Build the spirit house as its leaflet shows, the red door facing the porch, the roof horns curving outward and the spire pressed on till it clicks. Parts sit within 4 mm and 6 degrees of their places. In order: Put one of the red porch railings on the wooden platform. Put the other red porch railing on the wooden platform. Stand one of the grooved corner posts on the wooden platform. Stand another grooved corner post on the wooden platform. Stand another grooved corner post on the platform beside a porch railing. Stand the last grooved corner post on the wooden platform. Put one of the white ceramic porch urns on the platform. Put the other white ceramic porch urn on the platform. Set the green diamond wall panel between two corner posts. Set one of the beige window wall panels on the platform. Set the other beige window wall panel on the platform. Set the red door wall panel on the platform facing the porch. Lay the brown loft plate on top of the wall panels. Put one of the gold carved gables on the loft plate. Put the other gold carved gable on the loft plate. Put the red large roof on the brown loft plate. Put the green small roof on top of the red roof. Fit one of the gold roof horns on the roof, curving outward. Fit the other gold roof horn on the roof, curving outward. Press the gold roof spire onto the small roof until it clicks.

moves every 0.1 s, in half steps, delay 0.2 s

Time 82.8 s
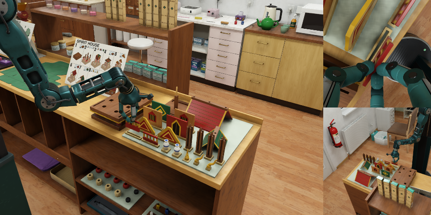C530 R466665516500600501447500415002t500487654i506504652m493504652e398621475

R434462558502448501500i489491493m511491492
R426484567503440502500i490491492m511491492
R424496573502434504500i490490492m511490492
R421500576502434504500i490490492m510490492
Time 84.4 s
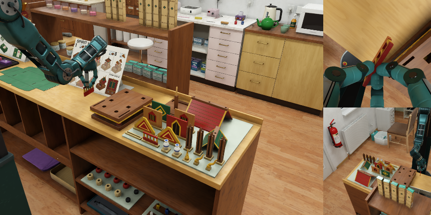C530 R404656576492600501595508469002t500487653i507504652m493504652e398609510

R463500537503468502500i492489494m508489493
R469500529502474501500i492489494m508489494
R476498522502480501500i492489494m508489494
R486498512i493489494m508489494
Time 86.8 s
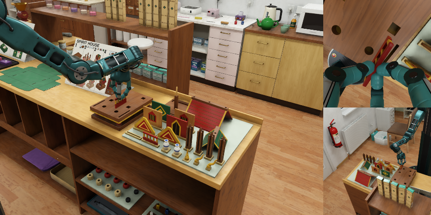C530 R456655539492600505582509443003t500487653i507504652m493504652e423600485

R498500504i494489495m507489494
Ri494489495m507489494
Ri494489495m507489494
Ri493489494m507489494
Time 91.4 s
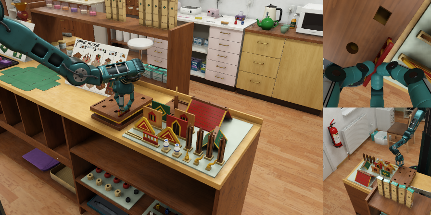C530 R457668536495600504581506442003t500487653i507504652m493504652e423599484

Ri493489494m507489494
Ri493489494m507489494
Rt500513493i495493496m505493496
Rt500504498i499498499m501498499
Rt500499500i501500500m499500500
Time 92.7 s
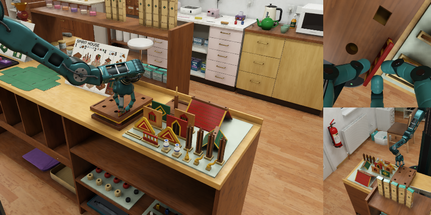C530 R457668536495600504581506442022t500478652i516509652m484509652e423599484

R500488500
R500476498502502500500t500501500
R506466494500508500500
R510464486500516500500
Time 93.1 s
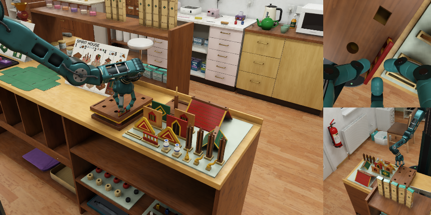C530 R457666536495600505581507441023t500480653i517510653m483510652e422600483

R518480478500524500500
R525502470498534500500
R531514465498544500500
R537516459498550500500
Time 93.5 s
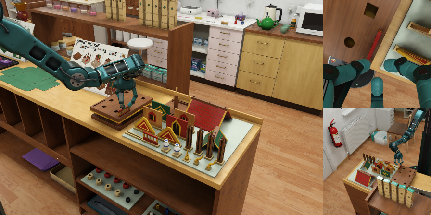C530 R461662532496600505569506428023t500480653i517510653m483510652e421604479

R541516453498556500500
R545518449496560500500
R545518449496562500500
R545520449498562498500
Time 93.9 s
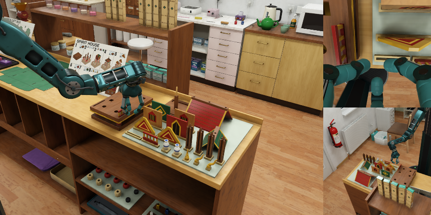C530 R469665522497600504534505406023t500480653i517510653m483510652e419608471

R545520449498564498500
R545518449496562500500
R541516453496556500500
R537516459498548498500
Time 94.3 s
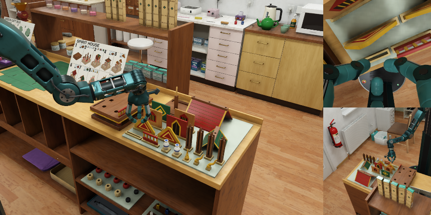C530 R479669510499600503487503401023t500480653i517510653m483510652e417611465

R531514465498542498500
R527510471498536498500
R522508476498530498500
R516508480498524500500
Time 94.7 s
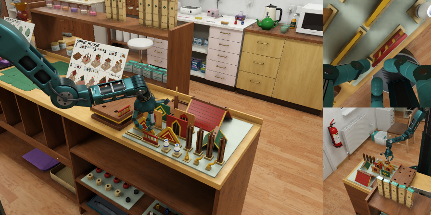C530 R486672502500600502456502410023t500480653i517510653m483510652e417612463

R512506486498518500500
R508502490498512498500
R504500496
hold
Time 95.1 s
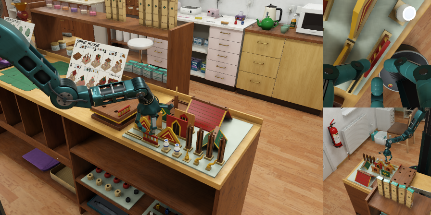C530 R489674499500600501444501417023t500480653i517510653m483510652e417612462

R500500500
hold
R500504500t500497500i503502500m497502501
R500518500500500502500
R500530500t500497500m497502500
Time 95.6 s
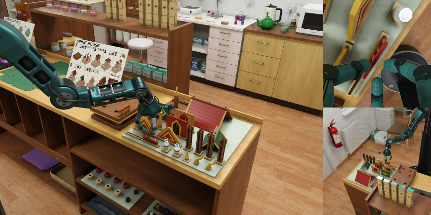C530 R489674499500600500443501418025t500479653i518510653m482510652e417612462

R500530500
R500520500
R500508500
R500502500
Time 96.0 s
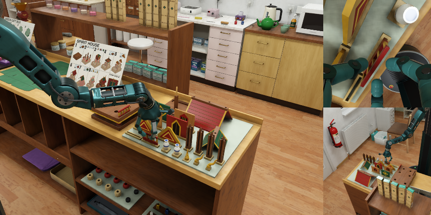C530 R489680499499600500443500418031t500476653i520512653m480512652e418611462

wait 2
Rt500504500i497498500m502499500
Rt500506500i495497500m504498500
hold
Rt500506500i495497500m504498500
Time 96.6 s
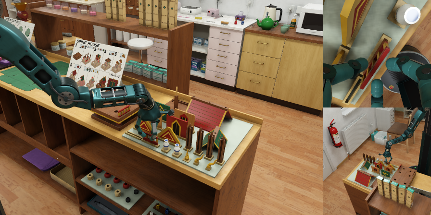C530 R489680499500600501443500418028t500478653i519511653m480511652e418611462

Rt500506500i495497500m504498500
Rt500506500i495497500m504498500
Rt500506500i495497500m504498500
Rt500501499i499499499m504498500
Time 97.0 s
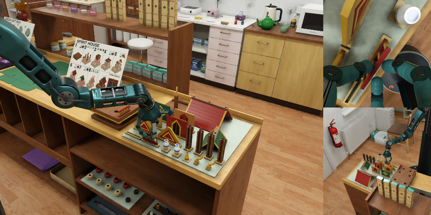C530 R489680499500600501443500418015t500486653i513508653m485509652e418611462

Rt500500499m504497500
Rm505497500
Rm505497500
Rm506497499
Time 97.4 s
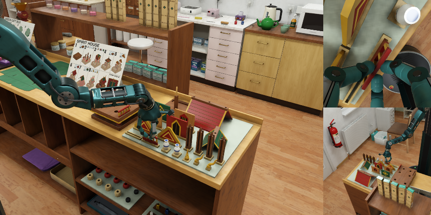C530 R489680499500600500443500418011t500486653i512507653m488507653e418611462

Rt500503499i499499499m503498498
Rt500508497i493496497m508496495
Rt500512494i488493493m512493491
Rt500514493i487492492m514491490
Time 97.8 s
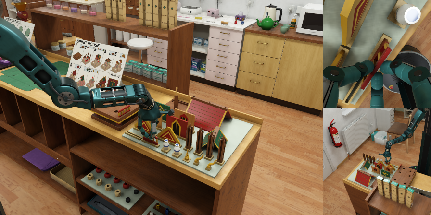C530 R489680499500600500443500418008t500486653i511506652m491505653e418611462

R500498500i490494494m513492492
R500488500t500513493i492495495m511493493
R500472500i492495495m511493493
R500450502
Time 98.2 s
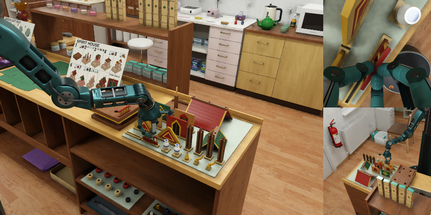C530 R489680499500600501443500418003t500487653i507504650m493504651e418611462

R500428506500496500500i493495495m510492493
R492412516500490500500i493494495m510492493
R479406528500484500500i493494496m510492493
R459416541500474500500i493494496m510492493
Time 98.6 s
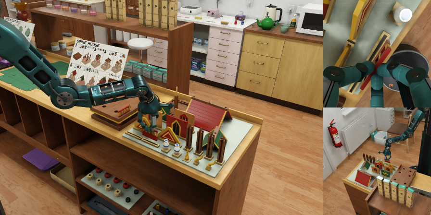C530 R489667500500600501445501416003t500487653i507504650m493504651e417611463

R439434553502464500500i493494496m510491494
R423458562502454500500t500514493i493494496m509491494
R417478566502448498500i494493495m509491493
R417492570504446498500i494493495m509491493
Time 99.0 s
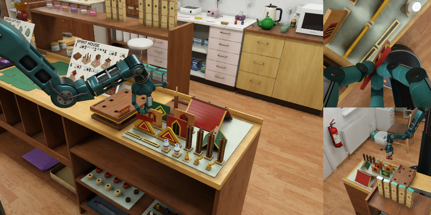C530 R479650510501600502465502407003t500486653i507504650m494504651e414612466

R419498574504446500500i494493495m509490493
R419502574504446500500i494493496m508490494
R421502574504446498500i494493496m508490494
R421502574504448498500i495493496m508490494
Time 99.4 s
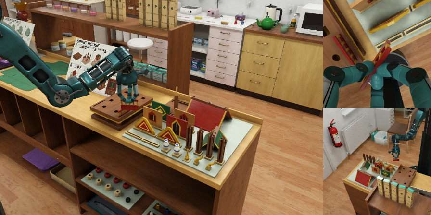C530 R461649525502600504504504400003t500487653i507504650m494504651e409613471

R419500574504448498500t500514492i495493495m508490493
R419500574504446500500i495493495m508490493
R421500574504446498500i495493496m508490493
R425500571504450498500i495493496m507490494
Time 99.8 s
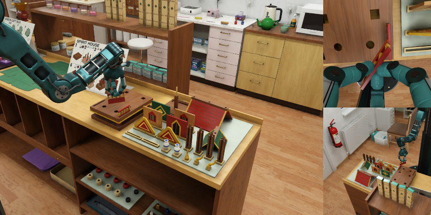C530 R444649542502600507543506410003t500487653i507504650m494504651e406612478

R429504567504454500500i495493496m507490494
R439518557504460500500i496492496m507489494
R451532545504466500500t500515492i496492496m507489494
R469546527502478500500i496492497m506489494
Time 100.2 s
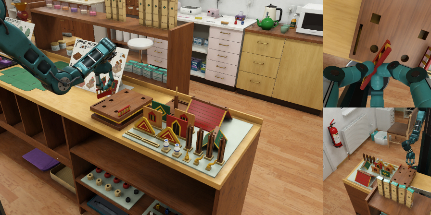C530 R428650557500599510573507432003t500487652i507504650m494504651e403608488

R486550514502490500500i496492497m506489494
R494542502i496492497m506489494
R498526498i496492496m506489494
R500512498i497492497m506489495
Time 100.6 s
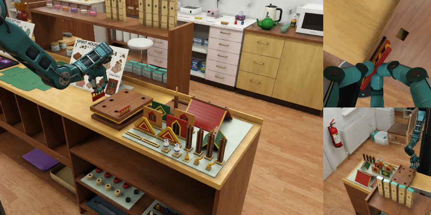C530 R422660562498599511582508443003t500487652i507504650m493504651e402607490

Ri497492497m506489495
Ri497492497m506489495
Ri497492497m506489494
Ri497492497m506489494
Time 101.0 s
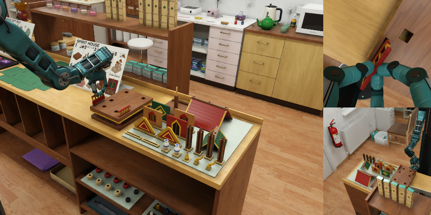C530 R422662562498599511581508442003t500487652i507504650m493504651e402608490

R500500502502498498500i497492497m506489495
R500500504502498496500i497491497m506489495
R500502502i497491497m506489495
Ri498491497m506489495
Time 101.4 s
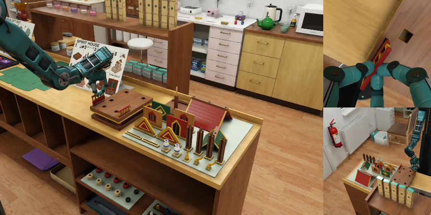C530 R422662562499599512582508443003t500487652i507504650m493504652e402608489

Ri498491496m506489494
Ri498491496m506489494
R500504500i498491497m506489494
R500508500i498491497m506490494
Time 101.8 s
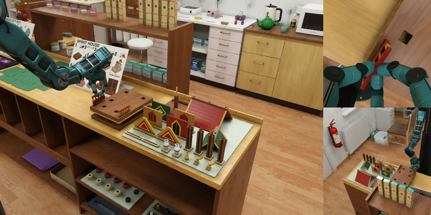C530 R422662563500599512582507443003t500487652i507504650m493504652e402608489

R500508498i498491497m506490494
R498504498i498491497m506490494
R498502498t500516491i498491497m506490495
Ri498491497m506490495
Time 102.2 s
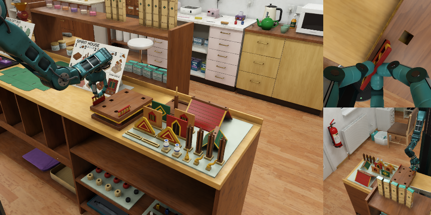C530 R422664562500599512582507443003t500487652i507504650m493504651e401608489

R500500500498498502500i498491497m506490495
R502502502496498504500i498491497m506490495
R504504504494500504500i498491497m506490495
R504504504492500504500i498491497m506490495
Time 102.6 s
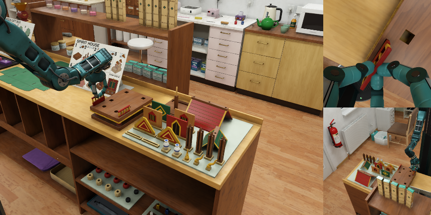C530 R422664562499599511582507444003t500487652i507504650m493504651e402607490

R504506504492500506500i498491497m506489495
R502508504494500506500i498491497m506489495
R504510504i498491498m506489495
R502500502i498491498m506489495
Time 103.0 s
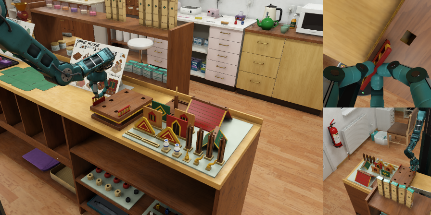C530 R422665563495600506582508443003t500487652i507504650m493504651e405603494

Ri499492498m506489495
Ri498491497m506489495
Ri498491497m506489495
Ri498491497m506489495
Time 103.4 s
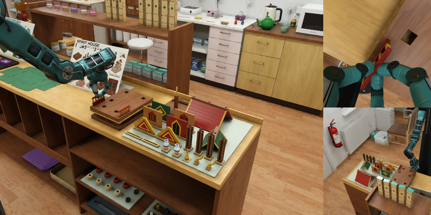C530 R422665563494600505582508443003t500487652i507504650m493504652e405603494

Ri498491497m506489494
Ri498491497m506489494
R502504502i498491497m506489494
R502510502i498491497m506489495
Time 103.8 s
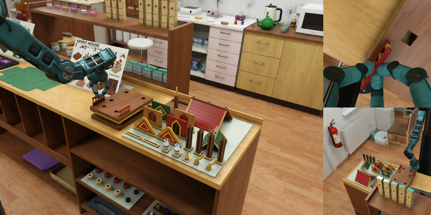C530 R422665563494600505582508443003t500487652i507504650m493504652e405603494

R500512500i498491497m506490495
R500510498i498491497m506490495
R500510498i498491497m506489494
R500510500502502498500i498491497m506489494
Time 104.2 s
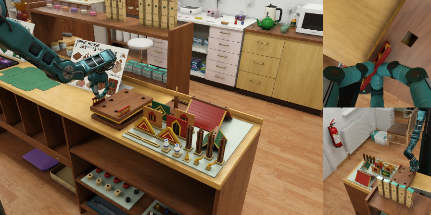C530 R422667563494600505582508443003t500487652i507504650m493504652e405603495

Ri498491497m506489494
R500504500500500500500i498491497m506489495
Ri498491497m506490495
Ri498491497m506489495
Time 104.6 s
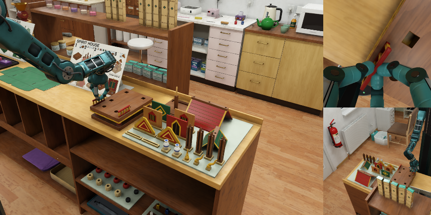C530 R422669563495600506582507443003t500487652i507504650m493504651e405603494

Rt500515492i497493497m507492495
Rt500507497i499496499m503495498
Rt500499500i501500500m499500500
hold
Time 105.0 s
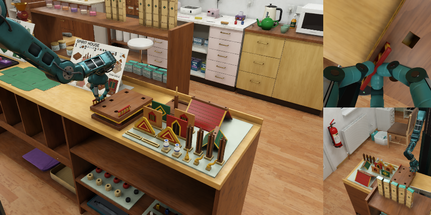C530 R422669563495600506582508443003t500486653i507504650m493504652e405603494

Rt500499499i502501500m498501500
Rt500499499i502501500m498501500
Rt500498499i503502500m497502500
Rt500494500i507504501m490506500
Rt500495500m492505500
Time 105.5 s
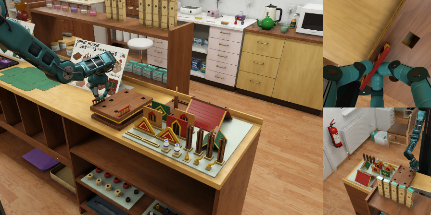C530 R422669563495600506582508443009t500483652i509505650m491505652e405603494

Rt500498500i505503501
Rt500501500i503502501m498501501
R500492500
R500480498
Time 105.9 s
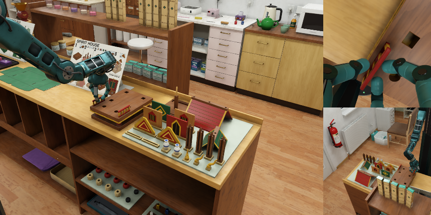C530 R422669563495600506582508443023t500479652i516509652m483510652e405603494

R508468500502498496500
R522456502506494490500
R542462503510488484500
R562482505514484476500
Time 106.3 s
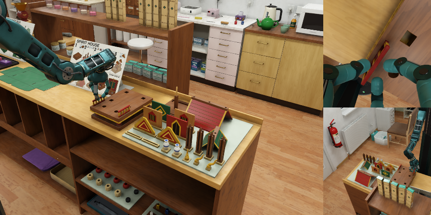C530 R424664563497600507583506444023t500480652i517510652m483510653e405604493

R582492506519478466500
R596492506521472460500
R602486504519468456500
R604480500517466452500
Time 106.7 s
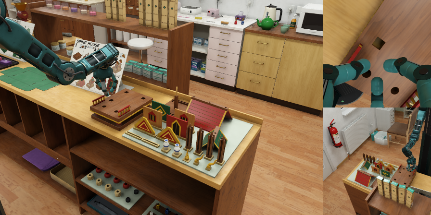C530 R439659565515597520590495456023t500480652i517510652m483510653e408604492

R604474496515462448500
R602472492513458448500
R598468488509456448500
R592468484505454448500
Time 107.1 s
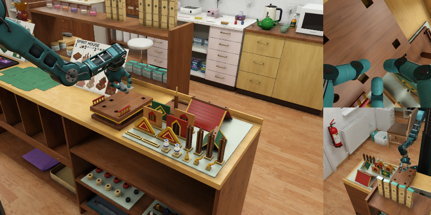C530 R462654565540583539592466479023t500480652i517510652m483510653e413603489

R582466480501454448500
R575468475497454448500
R567472469491452450500
R561476465487450452500
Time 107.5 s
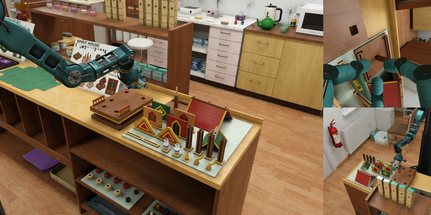C530 R482647561552564557574433507023t500480652i517510652m483510653e417603484

R555478461483450456500
R547484455479450458500
R541490447475450459500
R537496441473450461500
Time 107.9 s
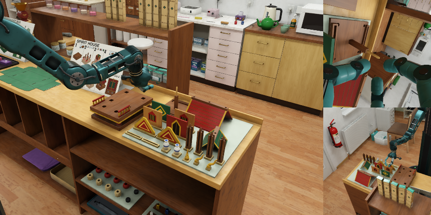C530 R495641553548553570539416537023t500480652i517510652m483510653e422602480

R533500435469450465500
R529506427465450467500
R526510416461450471500
R524512410456450475500
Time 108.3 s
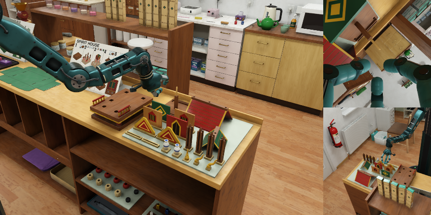C530 R502641540535557574497422562023t500480652i517510652m483510653e425602475

R522512404454452479500
R518514398454454483500
R516514394454456487500
R514512392454460491500
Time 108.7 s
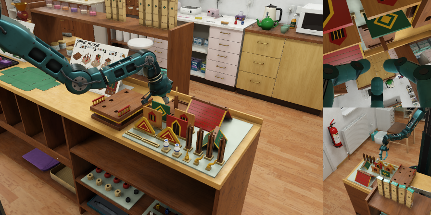C530 R507644520520575563459448575023t500480652i517510652m483510653e428602470

R512508392454462493500
R510504394454466497500
R506500396456468499500
R504498402460472501500
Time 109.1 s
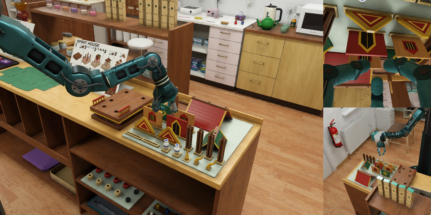C530 R509647495510592539434476572023t500480652i517510652m483510653e431601465

R504498412464476503500
R504494422470480503500
R501494436476484504500
R499496450480488504500
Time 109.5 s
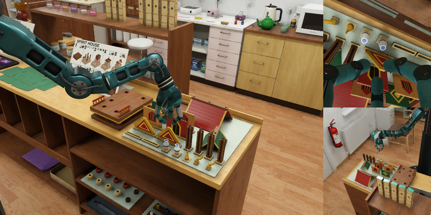C530 R510646474503599513421494561023t500480652i517510652m483510653e432601461

R501496468486492504500
hold
hold
hold
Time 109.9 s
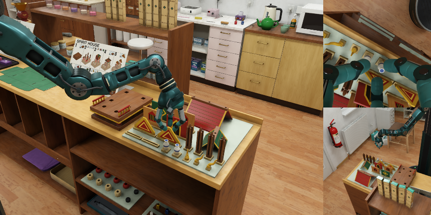C530 R510645464499600500417499555023t500480652i517510652m483510653e433601460

hold
hold
B502500496
B508500487
B517500473
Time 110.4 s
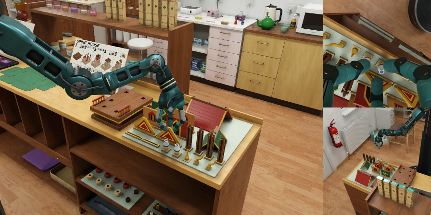C530 R510645464499600500417499555023t500480652i517510652m483510653e433601460

R504502498 B525499460
B532499449
R508504498500500500500 B538498441
B543498432
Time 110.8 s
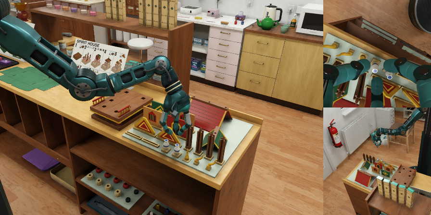C530 R519645453500600500422500563023t500480652i517510652m483510653e444601455

B545497427
R500500498 B546497425
B546497426
B545497428
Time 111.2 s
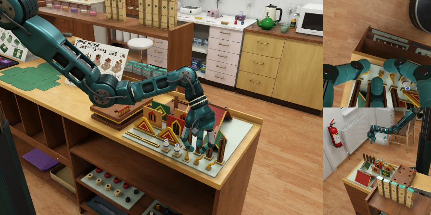C530 R536645425500600500437500578023t500480652i517510652m483510653e463601442

B542497432
B538498440
B531498451
R497498502 B524499461
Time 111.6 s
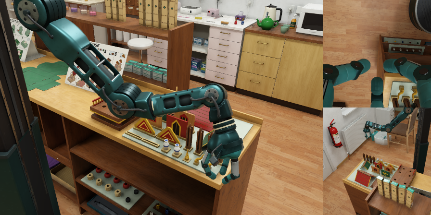C530 R548646393500600500455500589023t500480652i517510652m483510653e479601426

B516499475
R496496505 B508499488
B502500501
B500500515
